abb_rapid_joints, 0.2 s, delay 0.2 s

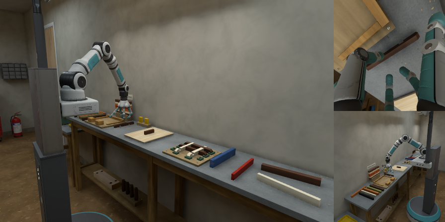R joints -33 47 94 0 39 116, 537 308 80, -1 0 -100, 11 -99 0, 49, tips 0 -32 146, 106 -35 135, 19 26 147, -19 26 146, -113 -37 129. Torso joints 816. Base. Camera -271 -1279 484, 62 76 -19, 78 -63 1
MoveAbsJ [-32.7,47.0,94.5,0.0,38.8,116.2], vmax, fine, tool0;
g_MoveTo 48.7;
Set_thumb [0.0,-32.3,146.4];
Set_index [106.1,-34.7,135.2];
Set_middle [18.9,26.2,146.5];
Set_ring [-19.1,26.2,146.3];
Set_little [-113.2,-37.0,128.8];
Set_torso [815.8];
Set_base [0.0,0.0,0.0];

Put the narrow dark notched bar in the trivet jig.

MoveAbsJ [-32.9,48.4,94.0,0.3,37.4,116.3], vmax, fine, tool0;
Set_thumb [0.0,-32.4,146.3];
Set_index [109.5,-35.8,132.0];
Set_middle [18.3,25.8,146.4];
Set_ring [-18.6,25.7,146.0];
Set_little [-113.5,-36.7,128.4];
Set_base [0.1,0.2,0.0];
